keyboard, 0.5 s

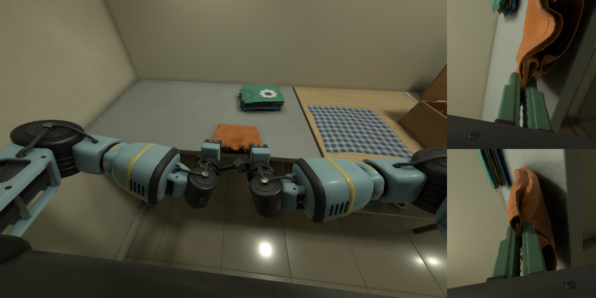R 97 380 338, 1 31 95, -3 95 -31, 5. L -17 380 354, 17 30 94, -2 95 -31, 5. Base. Head 6 49. Camera 1254, 0 75 66, 100 0 0

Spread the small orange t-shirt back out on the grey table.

R> d4 r52 w29 k14 j1 x1 L> d1 r51 w29 k14 j1 x2
